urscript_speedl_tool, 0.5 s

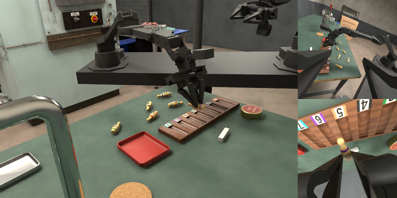R 134 319 656, 33 82 -47, 76 7 65, 19. L 325 116 919, -88 28 -38, -42 -10 90, 66. Camera 399, -2 41 91, 100 5 0

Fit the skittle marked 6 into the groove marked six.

speedl(in_tool([0.029, -0.065, 0.043, 0.04, -0.03, 0.01]), a=5) # right
rq_move(193) # right
speedl(in_tool([0.000, 0.000, 0.000, 0.00, 0.00, 0.00]), a=5) # left
rq_move(0) # left
